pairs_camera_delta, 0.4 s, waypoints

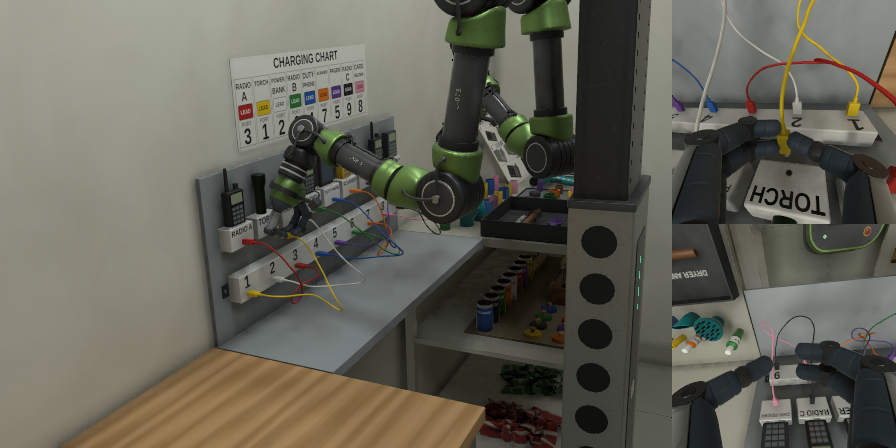R 358 -196 1952, -14 92 38, -49 27 -83, 21, tips 0 -19 130, 12 19 130, -12 18 130. L -108 30 1545, -4 85 53, -63 39 -67, 5, tips 0 11 128, 12 -11 130, -12 -11 131. Base. Camera 646, -6 -96 -27

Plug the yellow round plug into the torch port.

R: grip=-1 thumb thumb_x=+0 thumb_y=+0 thumb_z=+0 index index_x=+0 index_y=+0 index_z=+0 middle middle_x=+0 middle_y=+0 middle_z=+0 | L: position x=-15 y=-11 z=+3 rotation rx=+0.3 ry=+0.3 rz=-1.0 grip=-5 thumb thumb_x=+0 thumb_y=-6 thumb_z=-3 index index_x=+0 index_y=+5 index_z=-2 middle middle_x=+0 middle_y=+7 middle_z=-4 | base forward=+0 left=+0 turn_left=+0.0
